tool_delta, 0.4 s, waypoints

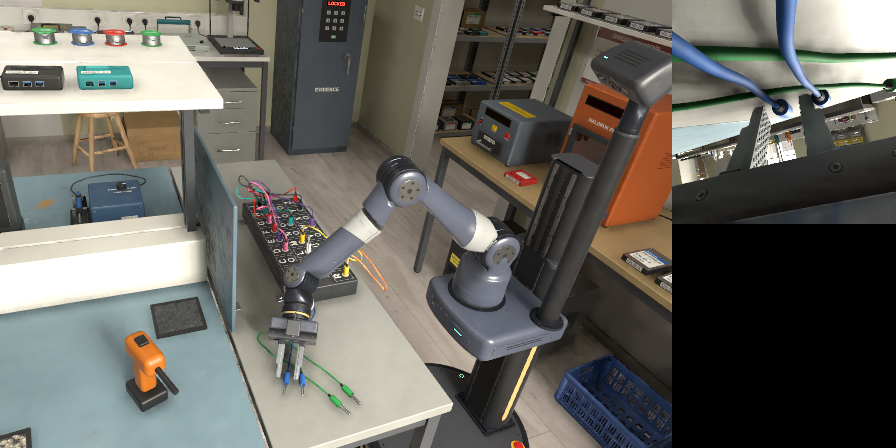R -4 909 826, -4 57 -82, 100 0 -6, 29. Base. Camera 924, 6 52 85, 99 -12 0

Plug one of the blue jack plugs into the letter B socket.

R501500502499500499471 B500500500
